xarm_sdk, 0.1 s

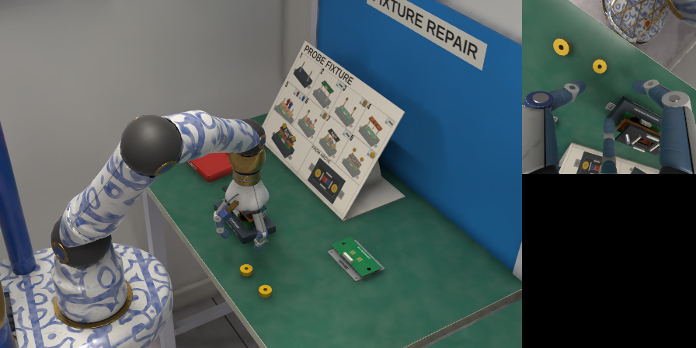R 411 29 85, -1 0 -100, -15 99 1, 77, tips 0 -47 147, 40 23 147, -41 23 146. Base. Camera -8 -1093 1131, 30 75 -60, 93 -37 0
arm.set_servo_cartesian([410.6, 28.6, 85.3, 179.7, -0.3, -171.5])
arm.set_gripper_position(463)
arm.move_thumb(0.0, -46.7, 146.7)
arm.move_index(40.4, 23.2, 146.6)
arm.move_middle(-40.5, 23.2, 146.4)
base.move(0.0, 0.0, 0.0)

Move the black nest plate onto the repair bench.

arm.set_servo_cartesian([430.3, 73.0, 109.7, 179.6, -0.4, -171.5])
arm.set_gripper_position(464)
arm.move_thumb(0.0, -46.9, 146.7)
arm.move_index(40.5, 23.3, 146.8)
arm.move_middle(-40.7, 23.2, 146.4)
base.move(0.1, 0.1, 0.0)
